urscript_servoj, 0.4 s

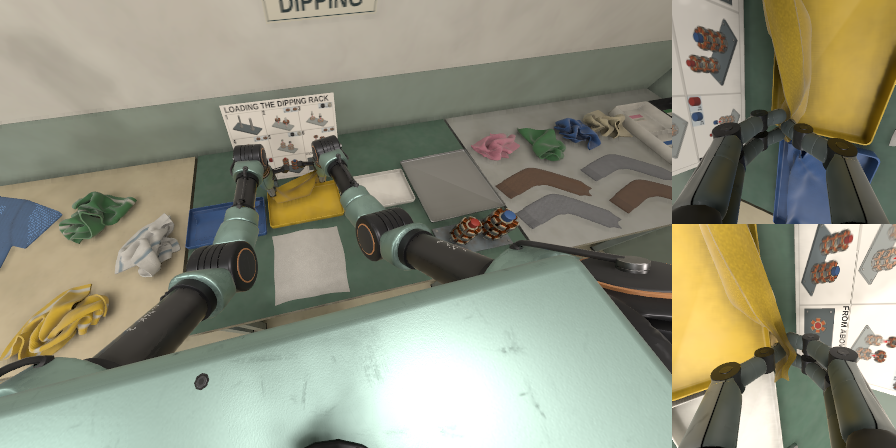R joints 40 -14 47 -12 -59 11, 714 -90 103, 47 6 -88, 88 -4 47, 0, tips 0 -5 142, 12 8 145, -12 8 145. L joints 40 -14 50 -10 -71 9, 681 89 103, 32 -6 -95, -95 -2 -32, 0, tips 0 5 142, 12 -6 144, -12 -6 144. Torso joints 825. Base. Camera 119 -15 769, 47 -11 -88, -23 -97 0
servoj([0.6921, -0.2434, 0.8196, -0.2121, -1.0293, 0.1943]) # right
rq_move(255) # right
set_thumb([0.000, -0.005, 0.142]) # right
set_index([0.012, 0.008, 0.145]) # right
set_middle([-0.012, 0.008, 0.145]) # right
servoj([0.6948, -0.2467, 0.8650, -0.1765, -1.2424, 0.1636]) # left
rq_move(255) # left
set_thumb([0.000, 0.005, 0.142]) # left
set_index([0.012, -0.006, 0.144]) # left
set_middle([-0.012, -0.006, 0.144]) # left
set_torso([0.825])
set_base([0.000, 0.000, 0.0000])

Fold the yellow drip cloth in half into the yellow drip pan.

servoj([0.6895, -0.2378, 0.8237, -0.1799, -1.1285, 0.1744]) # right
set_thumb([0.000, 0.005, 0.137]) # right
set_index([0.012, 0.000, 0.141]) # right
set_middle([-0.012, -0.002, 0.141]) # right
servoj([0.6758, -0.2430, 0.8658, -0.1714, -1.2303, 0.1608]) # left
set_thumb([0.000, -0.019, 0.126]) # left
set_index([0.012, 0.013, 0.133]) # left
set_middle([-0.012, 0.014, 0.134]) # left
set_base([0.000, 0.000, -0.0001])
